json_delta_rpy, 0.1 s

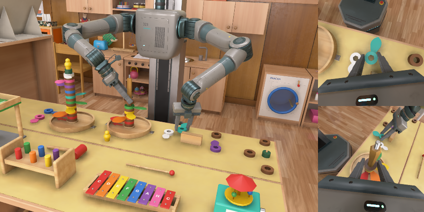R 592 92 165, -31 53 -79, 86 50 0, 48. L 518 354 35, -36 -22 -91, -51 86 0, 48. Base. Camera 1710 724 639, -86 -36 -37, -40 91 4

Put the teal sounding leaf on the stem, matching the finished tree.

{"right": {"position": {"x": -0.1, "y": -0.1, "z": -0.9}, "grip": 0.30}, "left": {"position": {"x": 3.1, "y": -10.7, "z": 22.9}, "rotation": {"roll": -0.1, "pitch": 0.0, "yaw": -1.4}, "grip": 0.30}}
